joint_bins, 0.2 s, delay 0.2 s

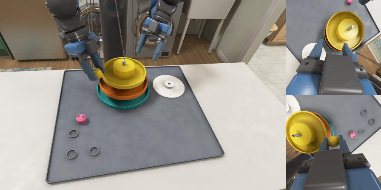R joints -7 8 121 18 -111 -37, 487 -99 168, 24 32 -92, 80 -60 0, 36. L joints -9 -11 141 19 -101 -26, 399 94 182, 39 -38 -84, -69 -72 1, 66. Torso joints 694. Base. Camera 955 -63 567, -65 19 -73, 18 98 10

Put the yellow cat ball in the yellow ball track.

116 107 147 131 137 131 71 153 124 113 131 139 113 179 128 128 128 128
